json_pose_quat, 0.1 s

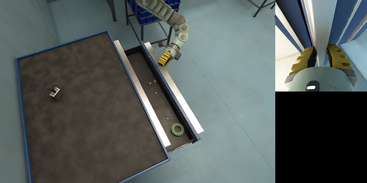R 219 234 64, 84 44 -32, -29 -14 -95, 25. Camera 550 691 820, -17 -42 -89, -92 40 -2
{"arm": {"position": [0.219, 0.234, 0.064], "rotation": [0.500, -0.695, 0.421, -0.299], "gripper": 0.025}}

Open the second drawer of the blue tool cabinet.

{"arm": {"position": [0.175, 0.238, 0.064], "rotation": [0.492, -0.704, 0.422, -0.289], "gripper": 0.005}}
